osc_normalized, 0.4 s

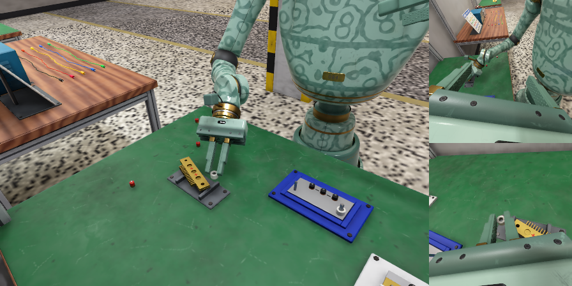R 566 -170 77, 82 18 -54, 22 -98 0, 16. L 376 107 375, -22 -89 -40, -88 35 -30, 110. Camera 977 81 489, -70 -42 -58, -48 88 -6

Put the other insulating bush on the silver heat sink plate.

[-0.257, 0.572, 0.002, -0.008, -0.002, 0.250, 0.78, 0.000, 0.000, 0.000, 0.000, 0.000, 0.000, -1.00]
